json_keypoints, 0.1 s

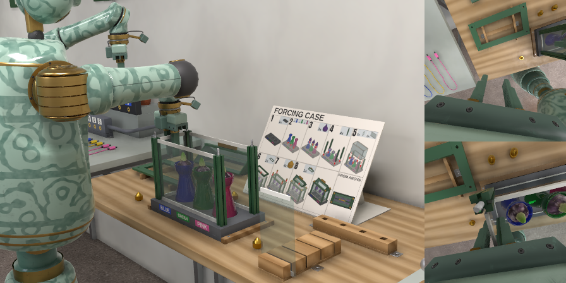R 447 127 173, 0 0 -100, 19 -98 0, 20. L 402 409 366, 0 0 -100, -34 -94 0, 34. Base. Camera -182 -1353 600, 45 86 -24, 88 -47 -5
{"right": {"points": [446.2, 126.5, 293.0, 442.9, 146.8, 173.1, 450.6, 107.1, 172.9]}, "left": {"points": [402.1, 408.9, 486.1, 392.8, 383.5, 366.2, 411.2, 434.1, 366.1]}, "base": [0.0, 0.0, 0.000]}

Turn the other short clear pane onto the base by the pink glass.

{"right": {"points": [445.1, 126.7, 294.5, 441.9, 146.7, 174.5, 449.7, 107.1, 174.5]}, "left": {"points": [402.1, 408.7, 486.3, 392.8, 383.3, 366.3, 411.1, 433.9, 366.3]}, "base": [-0.1, 0.1, -0.001]}
